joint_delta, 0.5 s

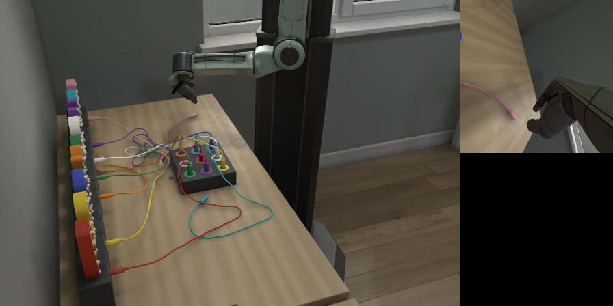R joints 83 -7 93 -50 -77 39, -46 -370 93, -47 28 -84, -57 -82 4, 10, tips 19 36 149, 21 76 150, 8 53 90, -13 48 80. Torso joints 826. Base. Camera 1432 187 840, -82 -22 -53, -26 97 -1

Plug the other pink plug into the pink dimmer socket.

R504512421482553556499t500500500i500500500m500500500r500500500 B500500500
